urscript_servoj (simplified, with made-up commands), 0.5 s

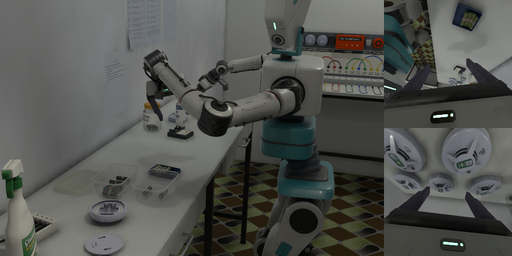R joints 108 82 -119 88 -103 39 -157, 572 -567 72, 65 -11 -75, 15 99 -2, 115. L joints 83 58 -61 98 122 -92 -28, 425 181 220, -11 -60 -79, 95 17 -26, 116. Torso joints 367. Base. Camera 0 1657 648, 23 -92 -30, -97 -25 2
right: servoj([1.8800, 1.4336, -2.0799, 1.5427, -1.7986, 0.6859, -2.7482])
right: rq_move(25)
left: servoj([1.4560, 1.0155, -1.0687, 1.7161, 2.1347, -1.6143, -0.4966])
left: rq_move(23)
set_torso([0.367])
set_base([0.000, 0.000, 0.0000])

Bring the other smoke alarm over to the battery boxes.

right: servoj([1.8599, 1.5097, -2.0749, 1.5573, -1.8353, 0.6027, -2.7511])
right: rq_move(12)
left: servoj([1.4560, 1.0157, -1.0689, 1.7170, 2.1339, -1.6140, -0.4961])
set_base([0.000, 0.000, 0.0003])
